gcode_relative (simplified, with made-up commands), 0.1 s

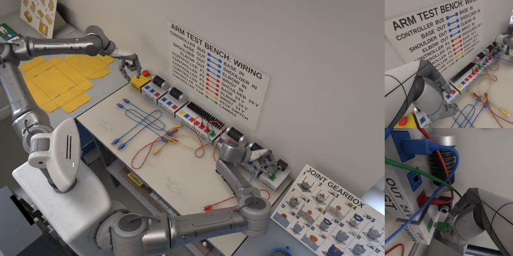R 729 -360 892, 3 -82 -57, 100 -3 9, 3, tips 16 37 134, 18 63 135, 7 49 68, -11 46 60. L 563 329 1123, -13 -32 -94, -93 37 0, 13, tips 15 -30 134, 17 -71 135, 7 -47 80, -11 -44 71. Base. Camera 10 -552 2058, 44 42 -79, 69 -73 0

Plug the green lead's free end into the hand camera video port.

T1 G91 G1 X-0.1 Y0.3 Z-1.1 A0.1 B-0.5 C-0.2 S0.0
